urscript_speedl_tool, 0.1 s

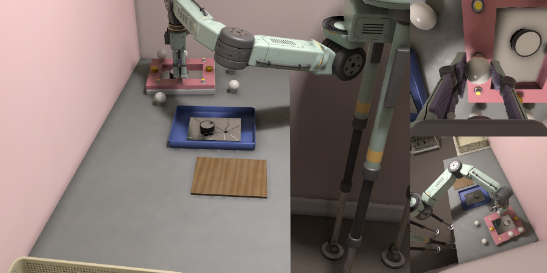R -98 771 1526, 0 100 0, 1 0 100, 35. Base. Camera 860, -1 57 82, 100 2 0

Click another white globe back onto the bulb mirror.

speedl(in_tool([0.004, 0.000, 0.015, 0.00, 0.00, 0.00]), a=5)
rq_move(200)
set_base([0.000, 0.000, 0.00])
